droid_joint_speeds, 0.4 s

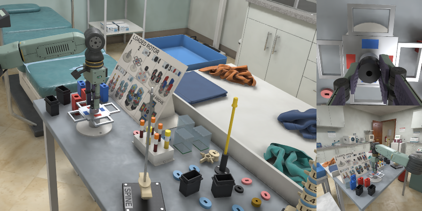R joints -82 95 80 92 84 100 162, 665 310 115, 0 0 -100, -10 99 0, 29. Torso joints 617. Base. Camera 249 -858 788, 45 75 -48, 88 -47 8

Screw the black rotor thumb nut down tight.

[-0.01, 0.02, 0.01, 0.02, 0.00, -0.03, -1.27, 0.66, 0.000, 0.000, 0.000, 0.000]
